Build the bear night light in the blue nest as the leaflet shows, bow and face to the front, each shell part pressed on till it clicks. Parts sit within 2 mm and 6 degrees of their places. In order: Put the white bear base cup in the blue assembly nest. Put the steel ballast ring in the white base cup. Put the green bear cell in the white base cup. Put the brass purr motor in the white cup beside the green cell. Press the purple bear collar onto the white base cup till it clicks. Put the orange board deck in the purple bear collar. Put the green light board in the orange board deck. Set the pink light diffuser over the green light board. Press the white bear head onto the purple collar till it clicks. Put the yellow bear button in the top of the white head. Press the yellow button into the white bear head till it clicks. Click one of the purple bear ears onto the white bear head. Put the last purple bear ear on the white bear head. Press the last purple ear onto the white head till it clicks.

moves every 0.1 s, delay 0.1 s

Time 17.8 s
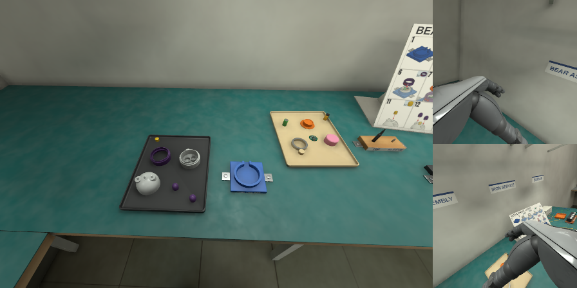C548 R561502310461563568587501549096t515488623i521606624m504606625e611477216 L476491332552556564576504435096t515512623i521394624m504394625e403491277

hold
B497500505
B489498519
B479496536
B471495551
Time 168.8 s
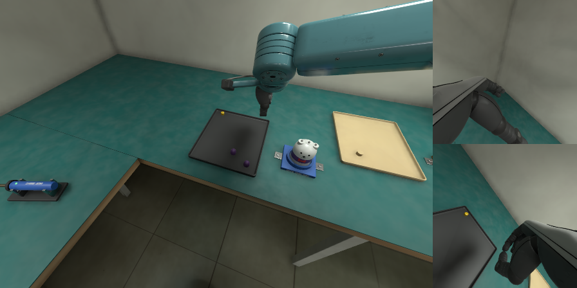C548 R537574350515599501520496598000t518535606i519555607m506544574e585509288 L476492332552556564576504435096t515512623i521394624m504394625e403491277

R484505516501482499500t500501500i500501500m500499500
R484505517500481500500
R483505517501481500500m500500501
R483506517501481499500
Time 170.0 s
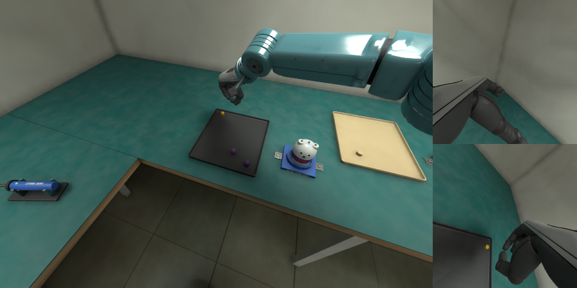C548 R515581372512598516440494580000t518536607i519557608m506544574e575524294 L476492332552556564576504435096t515512623i521394624m504394625e403491277

R491514510501488500500
R487523512
R489526510
R495522505
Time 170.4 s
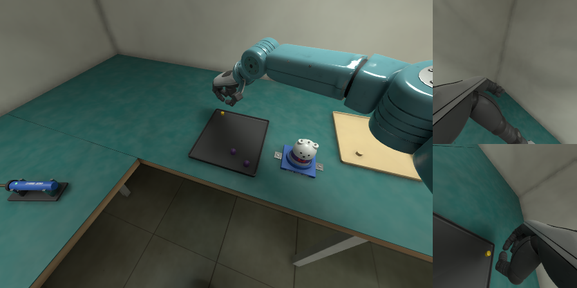C548 R511587376509598519427493568000t518536607i519557608m506544574e569533296 L476492332552556564576504435096t515512623i521394624m504394625e403491277

R500513501
hold
hold
hold
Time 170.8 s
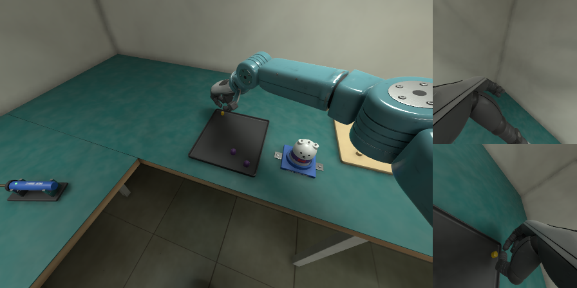C548 R510593377509598519427493568000t518536607i519557608m506544574e567537296 L476491332552556564576504435096t515512623i521394624m504394625e403491277

R500500500
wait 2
R500505500
R501509500
R501511500
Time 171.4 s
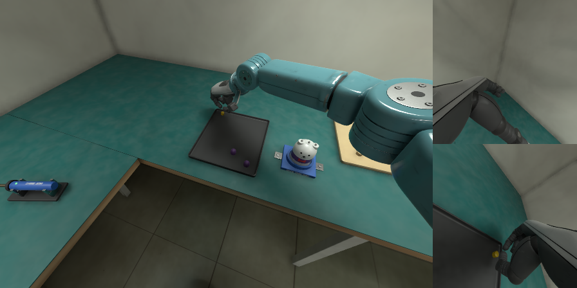C548 R510595377509598519427493568000t518536607i519557608m506544574e567537296 L476492332552556564576504435096t515512623i521394624m504394625e403491277

R501509499
R503505496e505497501
R506502493
R508501491
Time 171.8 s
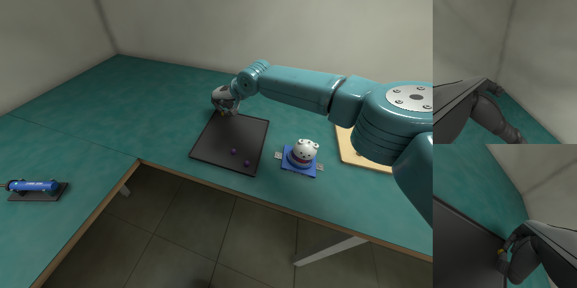C548 R511597376509598520427493568000t518536607i519557608m506544574e568538296 L476491332552556564576504435096t515512623i521394624m504394625e403491277

R508501490
R507501490
R506499491
R503491495t500501500
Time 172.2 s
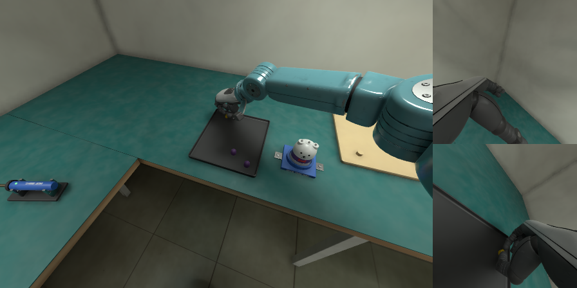C548 R514598372509598520427493568000t518536607i519557608m506544574e574536295 L476491332552556564576504435096t515512623i521394624m504394625e403491277

R501483499
R500480500
R500482500
R500489500
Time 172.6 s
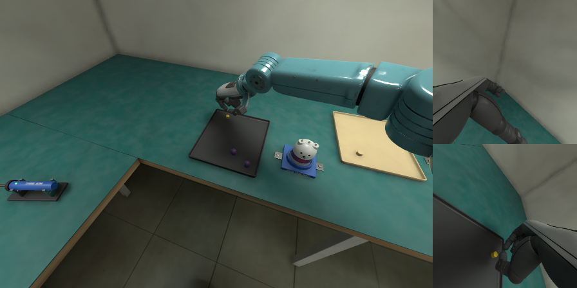C548 R515591371509598520427493568000t518537607i519557608m506544574e577532295 L476491332552556564576504435096t515512623i521394624m504394625e403491277

hold
hold
hold
R500502501500497500500t500494500i499506500
R500505502500494500500t500491501i499508500
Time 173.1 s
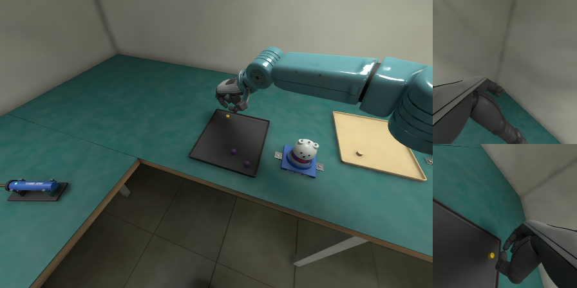C548 R515589371509598519427493568000t518537607i519557608m506544574e577531294 L476491332552556564576504435096t515512623i521394624m504394625e403491277

R499508503500491499500
R499509503500489499500t499496500
R499510503500488500500t500499499
R499510503499489500500
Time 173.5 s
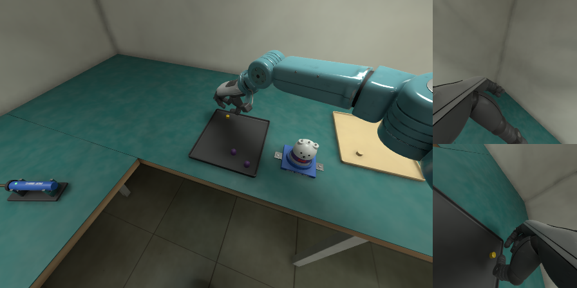C548 R514592372508598520420494559010t518529607i518565608m506544574e576536295 L476491332552556564576504435096t515512623i521394624m504394625e403491277

R499507503500491500500
R499505502500494500500
hold
hold
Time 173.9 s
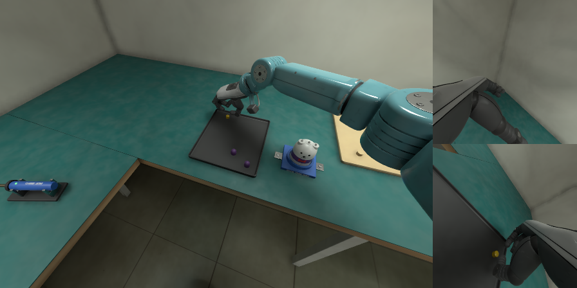C548 R514595374504598521412494548010t518529606i518565608m506544574e573541295 L476491332552556564576504435096t515512623i521394624m504394625e403491277

hold
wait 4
R501504498
R502508496
R502510497
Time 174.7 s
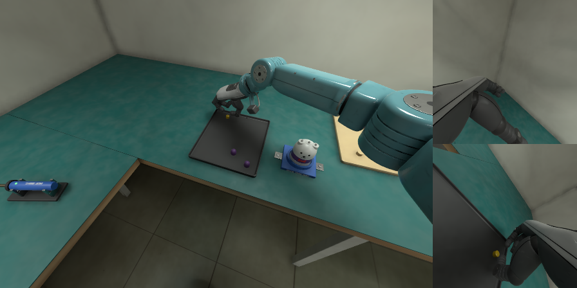C548 R514596373504598521412494548010t518529606i518565608m506544574e573541295 L476491332552556564576504435096t515512623i521394624m504394625e403491277

R501509499
R500506500
hold
hold
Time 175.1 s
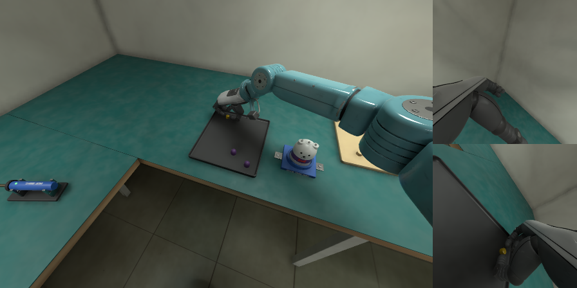C548 R515599373504598521412494548010t518529606i518565608m506544574e574543295 L476491332552556564576504435096t515512623i521394624m504394625e403491277

Rt500503500i500497500
Rt500505500i500495500
hold
R500500500i501495500
Ri501495500
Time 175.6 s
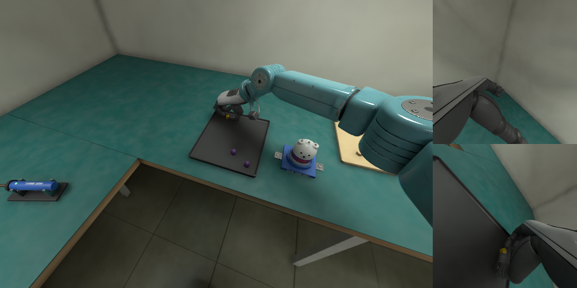C548 R514599373505598521412494548004t518533606i518561608m506543574e574543295 L476491332552556564576504435096t515512623i521394624m504394625e403491277

Rt500501500i501495500
Rt500502500i500495500
Rt500500499i500499499
Rt500502498i500498498m500500497
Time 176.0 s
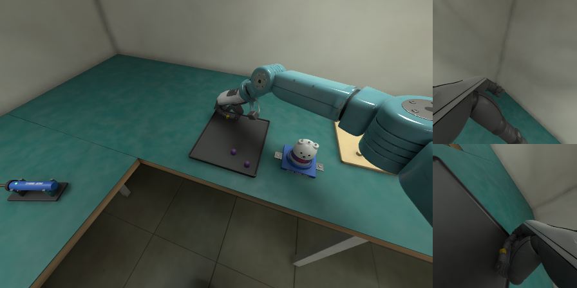C548 R514599373504598521412494548001t518534607i518557609m506544574e574543295 L476491332552556564576504435096t515512623i521394624m504394625e403491277

hold
R500498500t501504498i501496498m500500497
R501490499t501503499m500500497e503490500
R502480498m500500497
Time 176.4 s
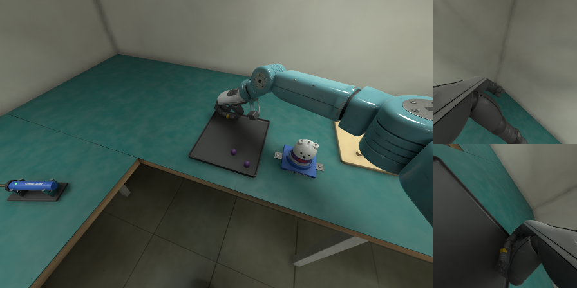C548 R514599372504598521412494548001t518534605i519557608m506544571e574543295 L476491332552556564576504435096t515512623i521394624m504394625e403491277

R508472492500499500500m500500497
R514470486500497500500t500503499m500500497
R520475481500493500500
R524482476500489500500m500500497
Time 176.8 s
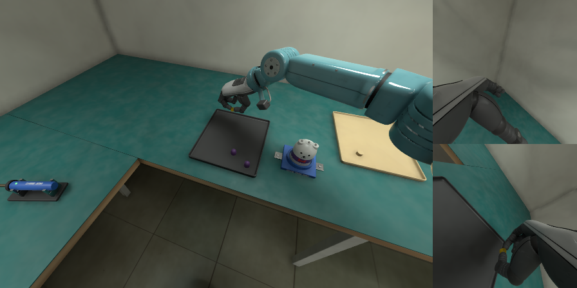C548 R519587368504598521411494545001t518534606i519557608m506544567e581536294 L476492332552556564576504435096t515512623i521394624m504394625e403491277

R530484470499487500500e541493485
R535483466499486500500e544493480
R537483463499486500500
R537483463500487500500
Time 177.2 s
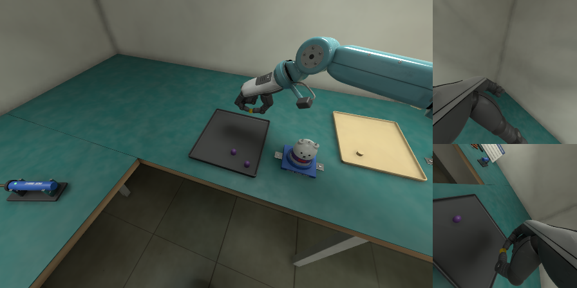C548 R532580355500598522404494527001t518534606i519557608m506544565e599532287 L476491332552556564576504435096t515512623i521394624m504394625e403491277

R537483463500487500500
R537483464499486500500
R537484464499486500500e529497472
R535485465499487500500
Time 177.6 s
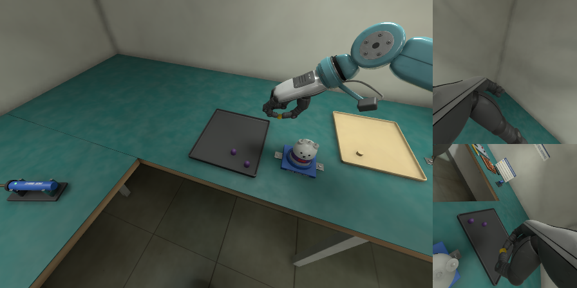C548 R547573340496598522401494508001t518534606i519557608m506544565e615532276 L476491332552556564576504435096t515512623i521394624m504394625e403491277

R529489471499487500500
R522496478499488499500
R517507484499492499500
R514516487
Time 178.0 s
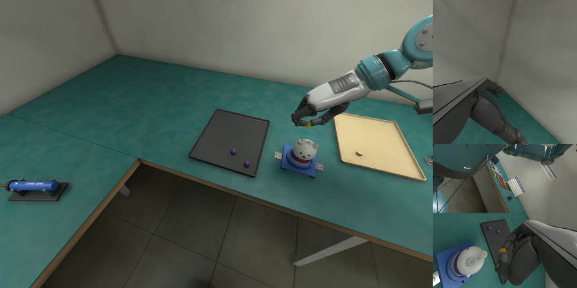C548 R559569328493598521401494491001t518534606i519557608m506544565e624532266 L476492333552556564576504435096t515512623i521394624m504394625e403491277

R509521491
R504519496
R501512500
hold
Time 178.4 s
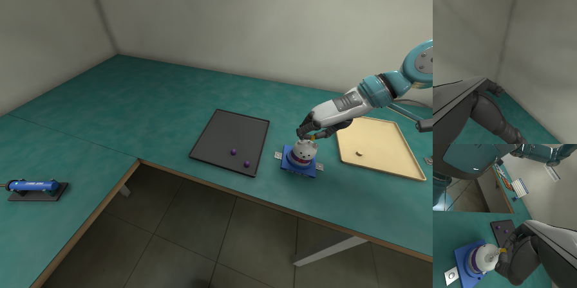C548 R562577325492598520401494490001t518534606i519557608m506544565e627536262 L476492333552556564576504435096t515512623i521394624m504394625e403491277

hold
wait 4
R500503500500500501500
R500505500499500502500
R500506500
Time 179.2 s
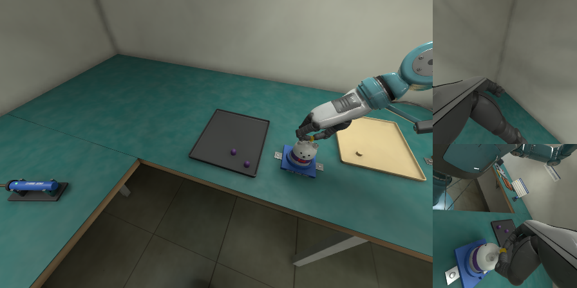C548 R562578325492598520401494490001t518534606i519557608m506544565e627537262 L476492332552556564576504435096t515512623i521394624m504394625e403491277

R500506500
hold
R500502500
hold
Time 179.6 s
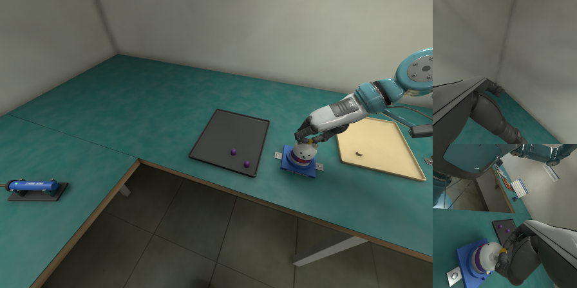C548 R562580325491598519401493490001t518534606i519557608m506544565e627538262 L476492332552556564576504435096t515512623i521394624m504394625e403491277

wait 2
R500500500t500501499i500498499
R500499500t500500501i500499500
Rt500499500i500501500
Rt500498500i500502500
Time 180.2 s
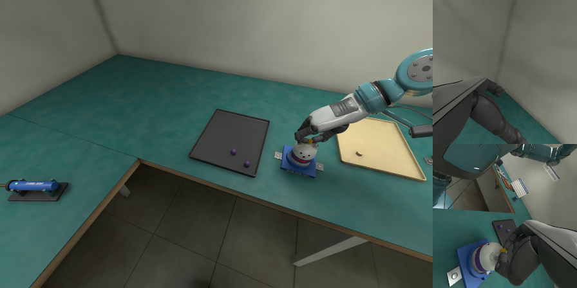C548 R562580325491598519401493490001t518534606i519557608m506544565e627538262 L476492333552556564576504435096t515512623i521394624m504394625e403491277

Rt500497501i500503500
R500499500t500496501i500503500
R500498501497500501500t500496501i499506500m500500503
R500496502493500502500t500498499m500500506e496496506
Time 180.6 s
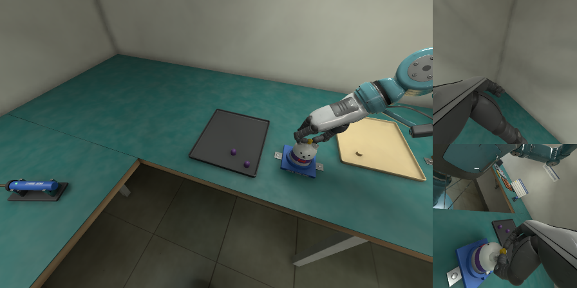C548 R562580325491598519401492490007t518530607i519560608m506544565e627538262 L476492332552556564576504435096t515512623i521394624m504394625e403491277

R501494502489500504500m500500506
R501491502486500506500m500500506
R501491502484499506500
R502492502485499505500m500500503
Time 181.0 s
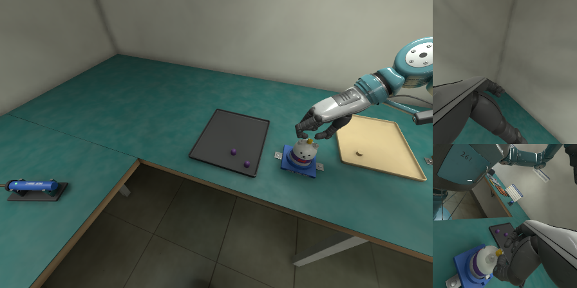C548 R562577325484599501402484492010t518529606i518565608m506543572e624537266 L476491332552556564576504435096t515512623i521394624m504394625e403491277

R505489500490500503500
R507487498
R505490498
hold
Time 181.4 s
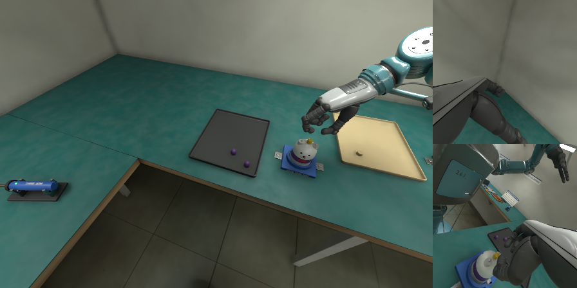C548 R564572325480597490402480494010t518529606i518565608m506543574e621537269 L476491332552556564576504435096t515512623i521394624m504394625e403491277

hold
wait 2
Rt513506503i499505503m500500505
Rt535523500i499535510m498511532
Rt546541489i502560502m496554551
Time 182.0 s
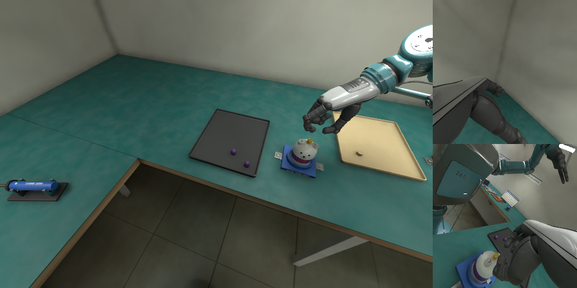C548 R564572325480598490402480494010t520530607i518566608m506543575e621536269 L476491332552556564576504435096t515512623i521394624m504394625e403491277

Rt537554475i507567488m498599530
Rt510556467i508543483m500600497
Rt493540474i508519488
Rt494519484i504507494m501514491
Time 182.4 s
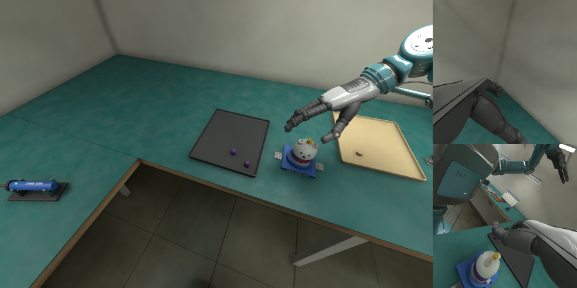C548 R564572325480598490402480494035t571582588i522634605m503630620e621536269 L476491332552556564576504435096t515512623i521394624m504394625e403491277

Rt497501500i499494506m500493505
Rt496486510i492463524m499453521
Rt486472515i490430527m500412500
Rt474460510i494419516m502410468
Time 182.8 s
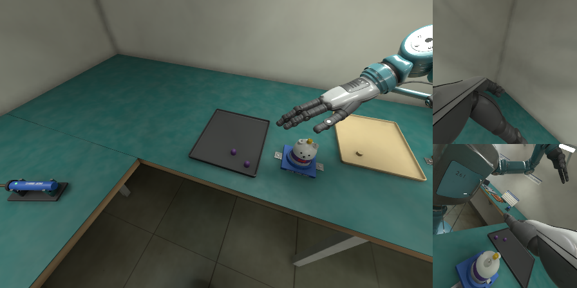C548 R564572325480598490402480494020t562598578i523631609m504636616e621536269 L476491332552556564576504435096t515512623i521394624m504394625e403491277

Rt466458498i499444503m503439453
Rt473468493i502472497
Rt484481493i500493499m501496488
Rt492492496i500496499m500499493
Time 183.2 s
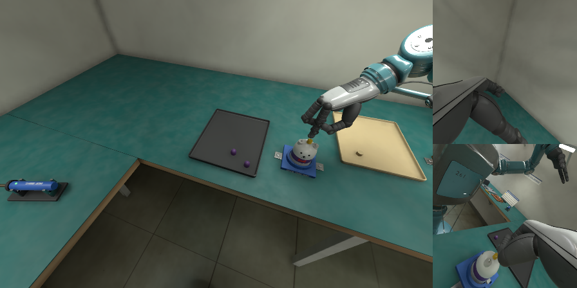C548 R564572325480598490402480494000t530553585i517552626m506544582e621536269 L476491332552556564576504435096t515512623i521394624m504394625e403491277

Rt497498497i500496499m500500495
R500502499i501496499
R500504499t499499499
R500505500
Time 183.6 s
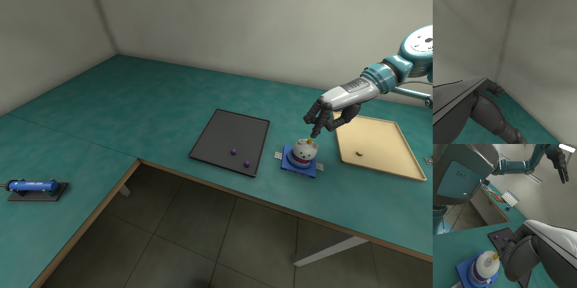C548 R564572324480598490402480494000t522545581i517549625m506544575e621536269 L476491332552556564576504435096t515512623i521394624m504394625e403491277

R500504500
R500505500
R500506500
R500507500
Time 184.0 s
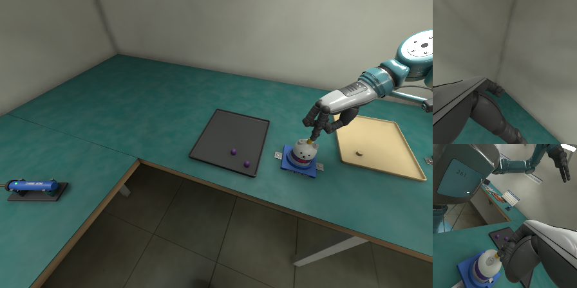C548 R564574324480598490402480494000t521544580i518548625m506544574e622537269 L476491332552556564576504435096t515512623i521394624m504394625e403491277

R500510500
R501512500i499501500
R501514500
Ri499503501
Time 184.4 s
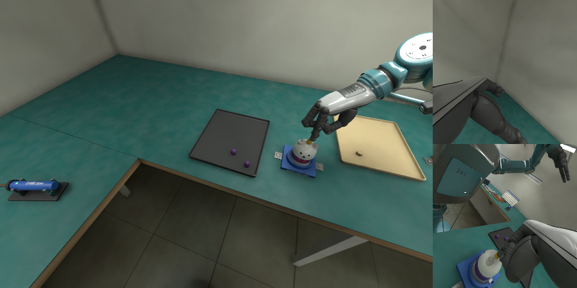C548 R564574325480597490402479494000t521544580i518546624m506544574e622538269 L476492332552556564576504435096t515512623i521394624m504394625e403491278

Ri499503501
hold
Ri499504501
hold
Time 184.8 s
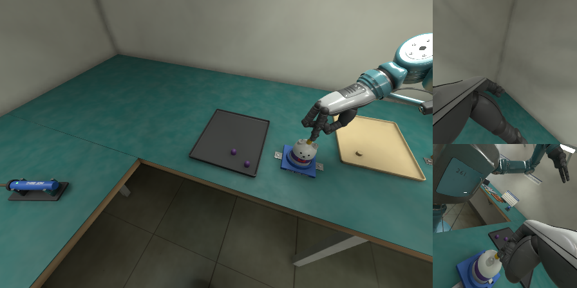C548 R564574325479597490403479494000t521544580i518546624m506544574e622538269 L476492333552556564576504435096t515512623i521394624m504394625e403491278

Ri499503501
Ri499502501
R502508500i499503501e501498499
R502502500i499503501e500495501
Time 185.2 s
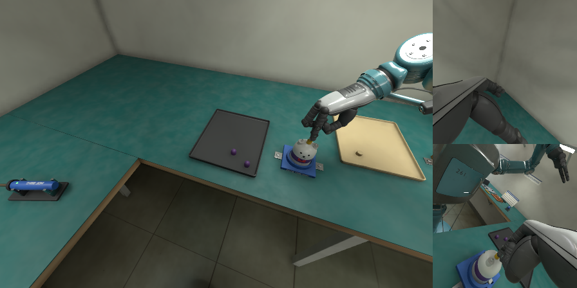C548 R564574325479597490403479494000t521544580i518546624m506544574e622538269 L476491332552556564576504435096t515512623i521394624m504394625e403491278

R501496501i499504501
R500492500500500500500i499504501
R500490500i500502501
R500492500i500501500
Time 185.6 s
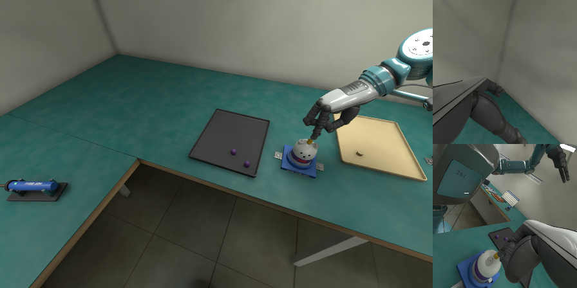C548 R564572324480597489402479494000t521544580i517548624m506544574e622536269 L476491332552556564576504435096t515512623i521394624m504394625e403491277

R500495500
hold
R500500500i500498500
Ri500497499
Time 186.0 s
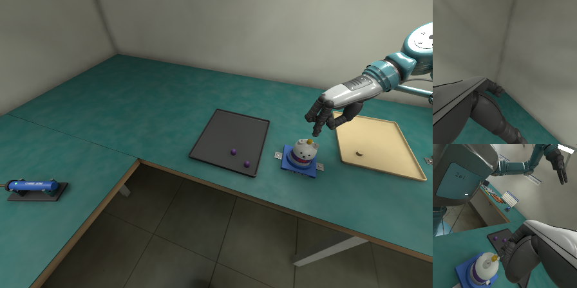C548 R564570324480597490402479494000t521544580i517548624m506544574e622535269 L476491332552556564576504435096t515512623i521394624m504394625e403491277

Ri500500501
Rt500500508i499509503
Rt498492529i497529505
Rt496468543i498543502
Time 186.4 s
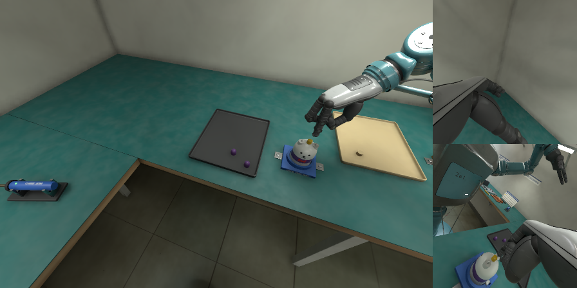C548 R564570324480597490402479494000t521544581i517549625m506544574e622535269 L476491332552556564576504435096t515512623i521394624m504394625e403491277

Rt495449535i499544499
Rt496453518i500535495
Rt498469502
Rt499486498
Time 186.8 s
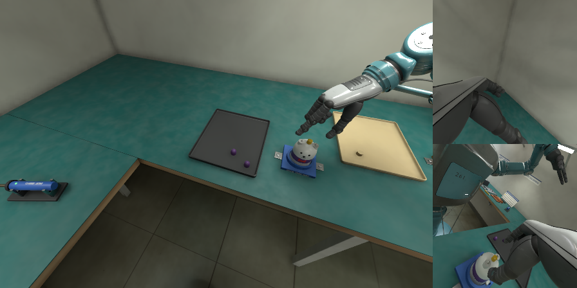C548 R564570324480597490402479494053t516501625i515595627m506544574e622535269 L476491332552556564576504435096t515512623i521394624m504394625e403491277

hold
hold
R499492500t500509501i500494501
R497484500t500512501i500489501
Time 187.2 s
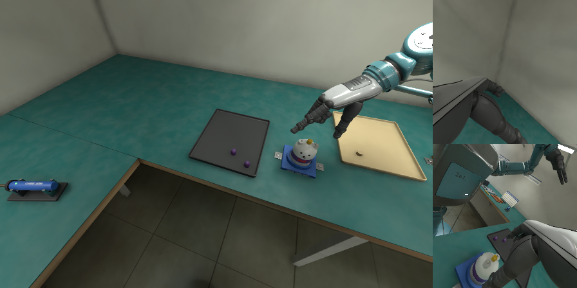C548 R564570324480597490402479494072t515488623i515605624m506544574e622535269 L476491332552556564576504435096t515512623i521394624m504394625e403491277

R492484501501500500500t500515501i500488501
R487489502502499500500t500513500i500488500
R484494502505498499500t500513500i500487500
R482500501509497498500t500514500i500487500
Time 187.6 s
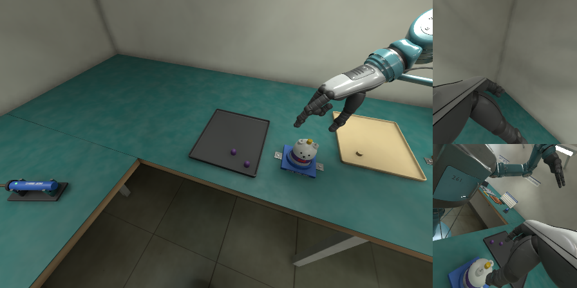C548 R561564325480598491402479493050t515503624i515592625m506544574e620533270 L476491332552556564576504435096t515512623i521394624m504394625e403491277

R475505501512496498500t500514500i500487500e498497502
R467509502513496498500t500511500i500487500e496498504
R460511503514496498500t500509500i500488500e492500509
R457512503515496498500t500508500i500493500e490501510
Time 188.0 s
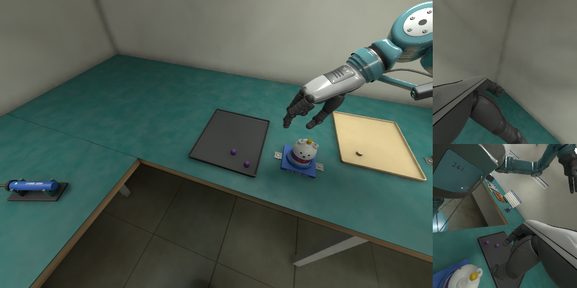C548 R550566326483598505402484485026t515518624i515576625m506544574e619532272 L476491332552556564576504435096t515512623i521394624m504394625e403491277

R457512503516496498500t500502500i500495500e489501511
R457512502516496499500t500503500i500497500e487501512
R461513502515496499500t500502499i500497499
R467512502515497500500t501514497i502487497m500500498
